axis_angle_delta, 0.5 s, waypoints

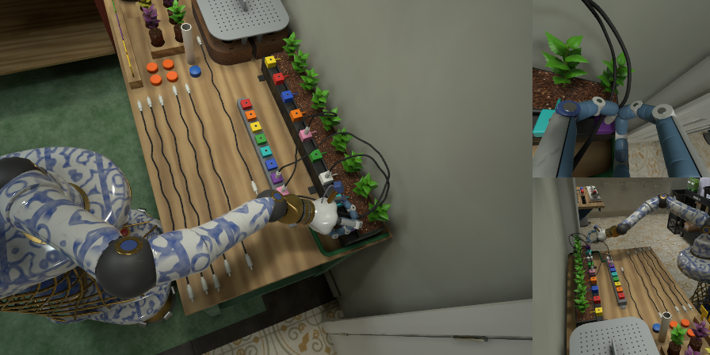R 759 -276 127, 86 -34 -37, -36 -93 1, 2, tips 0 -13 134, 2 3 134, -9 5 133. Base. Camera 379 -404 929, 23 36 -90, 93 -35 9

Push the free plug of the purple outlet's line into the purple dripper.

position: 0.1 0.0 -1.8; rotation: -0.13 0.99 0.07 0.4; gripper: 0.0; thumb: 0.0 0.6 -0.4; index: -0.7 -0.6 -0.6; middle: 0.5 -0.3 -0.3
base: 0.0 0.0 0.0
